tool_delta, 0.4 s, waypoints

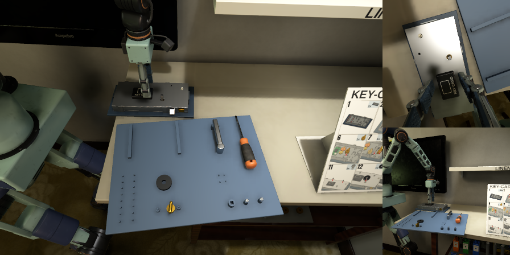R -130 525 557, 0 100 0, 0 0 -100, 58. Base. Camera 613, 2 81 59, 100 -3 0

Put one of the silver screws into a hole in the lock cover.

R550562483500501457460 B500500500
